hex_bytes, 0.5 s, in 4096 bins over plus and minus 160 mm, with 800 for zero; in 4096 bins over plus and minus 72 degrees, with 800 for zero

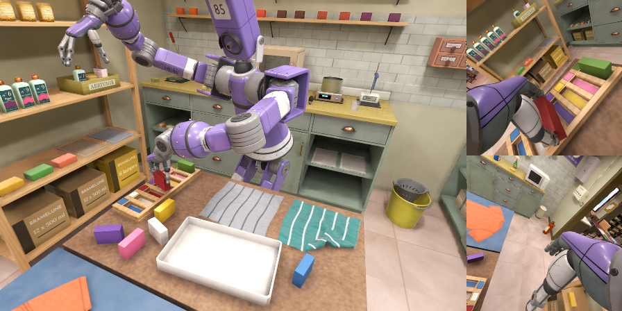R -473 131 878, 0 100 0, -72 0 -69, 96, tips 15 -12 123, 21 106 124, 4 106 125, -13 107 122. L -260 548 844, 0 100 0, 71 0 -71, 74, tips 16 -3 125, 24 -92 125, 7 -92 125, -10 -43 56. Base. Camera 1449, 2 46 89, 100 -4 0

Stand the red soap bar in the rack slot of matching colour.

8008008008008008000008008008008008008008008008008008008006BC74583A802801658634800800800800800800800800800800800800800800800
